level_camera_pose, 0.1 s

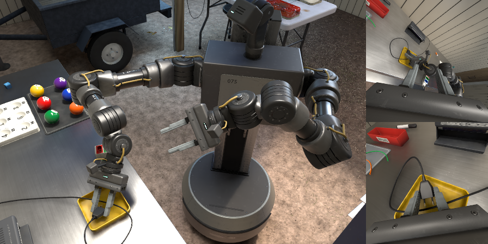R -254 819 461, -23 67 -71, -95 0 32, 34. L -36 566 518, -90 43 -9, -37 -65 67, 44. Camera 1696, 0 69 72, 100 0 0
R436705365477567429405500532034 L491641380410543491463435567044

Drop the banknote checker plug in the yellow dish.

R436705365477567429405500532061
